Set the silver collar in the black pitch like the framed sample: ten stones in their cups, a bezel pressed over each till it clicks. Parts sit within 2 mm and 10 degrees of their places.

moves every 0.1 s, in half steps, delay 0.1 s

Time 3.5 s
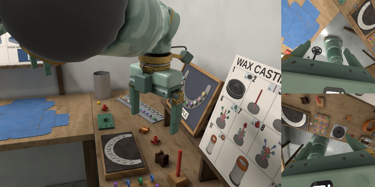C523 R510568360501600500570499429110e487502292 L410565447501600501570500429110e364531395

hold
Le494502506
Le485504514
R498498499 Le481504519
L498498499
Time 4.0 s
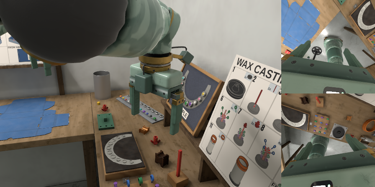C523 R510568360501600500570499429110e487502292 L410565447501600501570500429110e362531396

hold
hold
hold
B501501497
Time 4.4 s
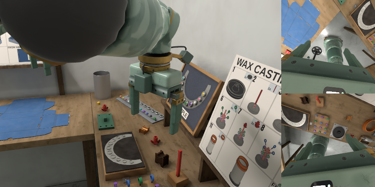C523 R510568360501600500570499429110e487502292 L410565447501600501570500429110e361531397

B504503491
B507507484
B510510476
B514512468
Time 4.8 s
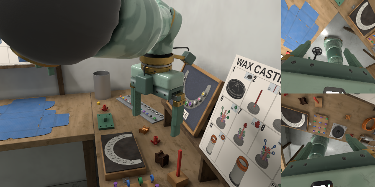C523 R510568358501600500567500426110e486502291 L414565449501600501567500426110e363531400

L499500502 B517515461
B520518454
B523519449
B525521444
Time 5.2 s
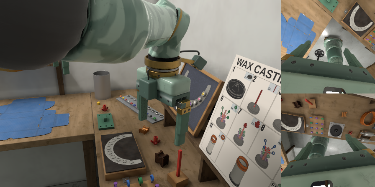C523 R513568350501600500557499418110e480502288 L429565453501600501557500418110e371531410

B526523440
B528524437
B529524435
B530525434
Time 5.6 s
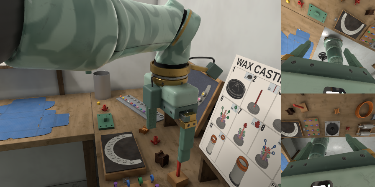C523 R515568339501600500541499409110e472502283 L452565455501600500541500409110e386531424

B530525434
B530525434
B528524436
B527523439
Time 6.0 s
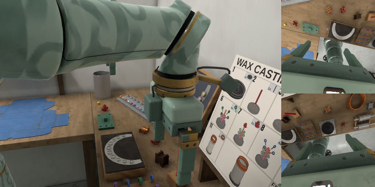C523 R515568326500600500522499402110e461502281 L477565453501600500522500402110e406531435

B526521443
B523520447
B521518452
B518516459
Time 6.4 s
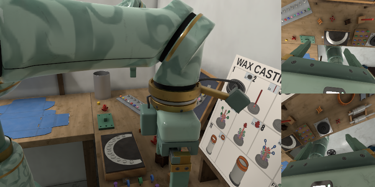C523 R513568316500600499505499400110e451502280 L497565447501600500505500400110e425531442

B515514466
B512510473
B508507481
B505505488
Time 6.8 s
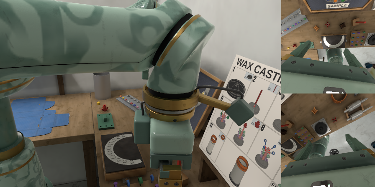C523 R511568310500600499495499400110e446502280 L508565442501600500495500400110e437531444

hold
hold
hold
hold
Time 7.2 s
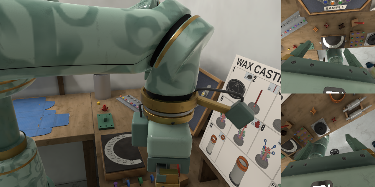C523 R510568309500600499493499400110e445502281 L509565442501600500493500400110e439531445

hold
R500500500
R500506500e500508500 L500508500e500508500
R497518501e501518498 L498518499e500520500
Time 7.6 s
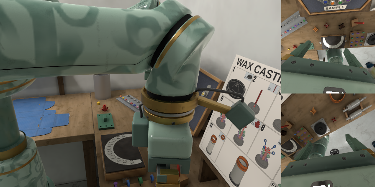C523 R510568309500600499493499400110e445502281 L509565442501600500494500400110e439531445

R497530501e501530498 L498530499e501532498
R500540500e501538498 L500540500e500540500
R500550500e502544501 L500548500e499544504
R500550500e502544501 L499550502e498544506
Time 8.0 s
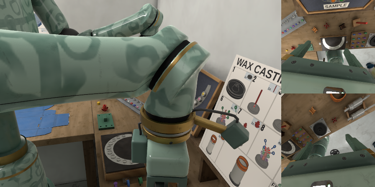C523 R510576309500600499493499400110e445508281 L509573441501600500494500400110e439538445

R498546499e500542500 L499548502e499542504
R498538499e501538498 L500540500e500540500
R498538499e501538498 L498536499e501540498
R500540500e503540499 L498538499e500540500
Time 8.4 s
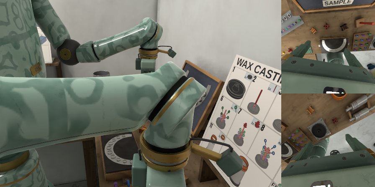C523 R510586309500600499493499400110e445518281 L509583441501600500494500400110e439547446

R500538500e503538499 L500538500e501540498
R499536502e501538498 L500538500e503540499
R497538501e501540498 L500540500e500542500
R498540499e501540498 L499540502e501542498
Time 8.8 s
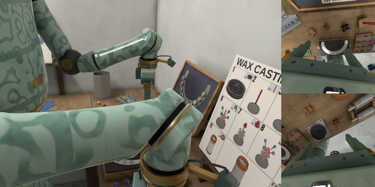C523 R510595309500600499494499400110e445526280 L509592441501600500494500400110e439556446

R500538500e503538499 L499538502e501542496
R500538500e503538499 L498538499e501542498
R500538500e503538499 L498538499e501542498
R500538500e503538499 L500538500e503540499
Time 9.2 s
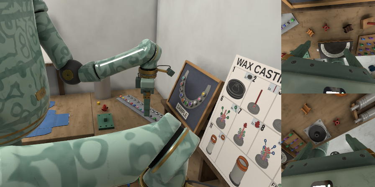C523 R510604309500600499493499400110e445535280 L509601442501600500494500400110e439566445

R500536500e501538496 L500536500e503540497
R500532500e502536494 L500530500e502540492
R500520500e502528492 L500522500e504534487
R498508499 Le503518490
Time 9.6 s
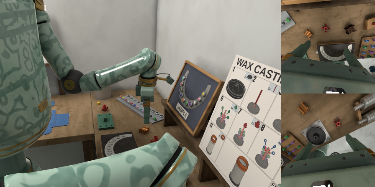C523 R510612309500600499493499400110e446543279 L509609441501600500493500400110e439575444

hold
hold
hold
R499502502
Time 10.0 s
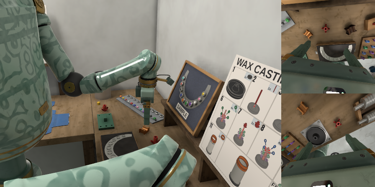C523 R510612309500600499493499400110e446545278 L509609442501600500494500400110e439577443

hold
Le501504521
Le506504554
Le510500575
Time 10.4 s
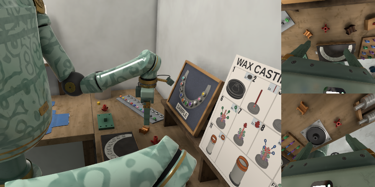C523 R510612309500600499493499400110e446545278 L509609441501600500494500400110e439577445

L499498502e513494584
L500498500e518484588
Le522474589
Le524466588
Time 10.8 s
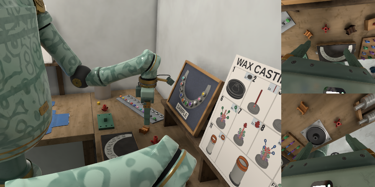C523 R510612309500600499493499400110e446545278 L509609441501600501493501400110e442576462

L499500502e528460583
L499498502498500499500e530452575
L500498500e531446567
Le532440557
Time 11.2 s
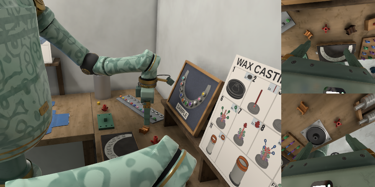C523 R510612309500600499493499400110e446545278 L509609441501600501493501400110e448567480

Le533438548
Le533436542
Le533434534
Le531434527
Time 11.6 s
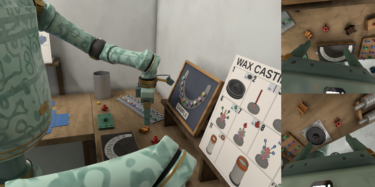C523 R510612309500600499493499400110e446545278 L509609441501600501493501400110e455554491

Le530434518
Le528440511
hold
L500498500
